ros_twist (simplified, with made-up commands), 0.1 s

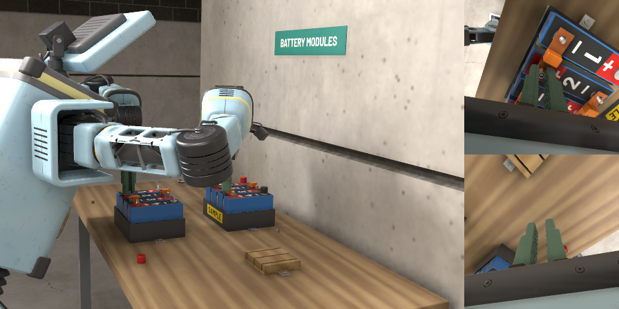R 370 -385 198, 0 0 -100, -73 -68 0, 13. L 317 -17 122, 0 0 -100, 100 -3 0, 9. Base. Camera -467 -1329 495, 66 73 -17, 74 -67 3

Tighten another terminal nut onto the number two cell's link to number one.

right_twist: {linear: {x: 0.000, y: 0.000, z: 0.000}, angular: {x: 0.00, y: 0.00, z: 0.00}}
right_gripper: {position: 0.013}
left_twist: {linear: {x: 0.000, y: 0.000, z: 0.000}, angular: {x: -0.01, y: -0.01, z: -2.19}}
left_gripper: {position: 0.000}
cmd_vel: {linear: {x: 0.000, y: 0.000}, angular: {z: 0.00}}
